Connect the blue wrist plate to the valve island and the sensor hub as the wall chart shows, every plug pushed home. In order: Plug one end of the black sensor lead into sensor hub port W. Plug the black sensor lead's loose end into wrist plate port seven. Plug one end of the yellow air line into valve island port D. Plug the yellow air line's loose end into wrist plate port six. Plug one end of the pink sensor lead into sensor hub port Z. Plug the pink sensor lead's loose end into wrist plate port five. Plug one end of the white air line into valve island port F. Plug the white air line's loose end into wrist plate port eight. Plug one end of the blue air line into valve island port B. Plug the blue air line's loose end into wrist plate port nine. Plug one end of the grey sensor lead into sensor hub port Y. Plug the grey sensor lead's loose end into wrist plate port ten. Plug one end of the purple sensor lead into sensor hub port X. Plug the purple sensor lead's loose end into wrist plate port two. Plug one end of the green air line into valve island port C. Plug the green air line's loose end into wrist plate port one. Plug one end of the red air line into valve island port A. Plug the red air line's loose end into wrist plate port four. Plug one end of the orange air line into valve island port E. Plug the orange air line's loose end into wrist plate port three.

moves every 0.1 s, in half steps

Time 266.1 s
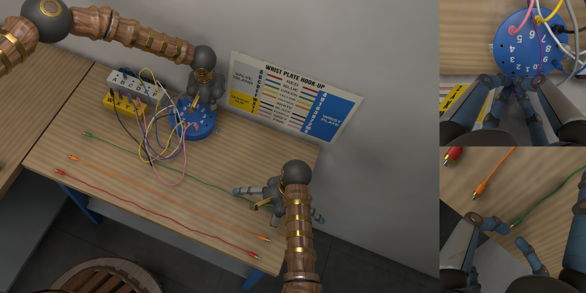C563 R562801347500600500533500594021t500479662i646500657m500520663r354500658e546717244 L503785440507598516408513464008t500514679i515499678m499486679r487499678e407665412

hold
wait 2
R496496500 L496498500
R494496501 L494498501
hold
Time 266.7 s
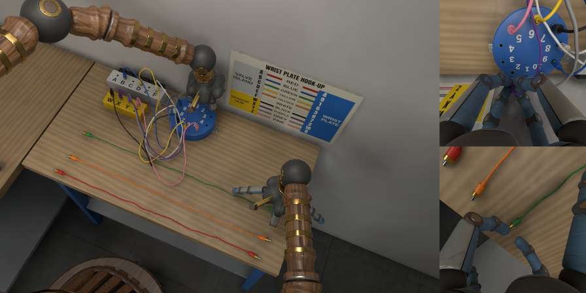C563 R562801347500600500533500594021t500479662i646500657m500520663r354500658e546717244 L503785441507598516408513464008t500514679i515499678m499486679r487499678e407665412

hold
hold
R500520500 L496508496e517510492
R502540500500498500500 L495518493500500502500
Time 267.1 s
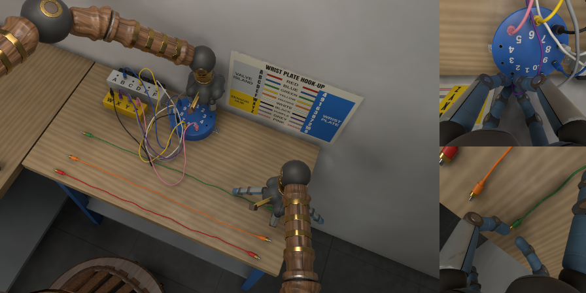C563 R562804347500600500533500594021t500479662i646500657m500520663r354500658e546718245 L503786440507598516408513464008t500514679i515499678m499486679r487499678e407665412

R500540500 L496516496
R500530500 L498512502
R496518500 L498508504
R496508500 L498506504
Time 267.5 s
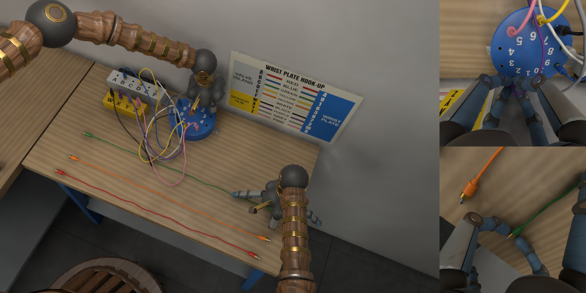C563 R562811347500600500532500595021t500479662i646500657m500520663r354500658e544720246 L503789441506598516407512464008t500513679i515499678m499486679r487499678e409667411

L498504504
L500504504
L500504504
L499504506
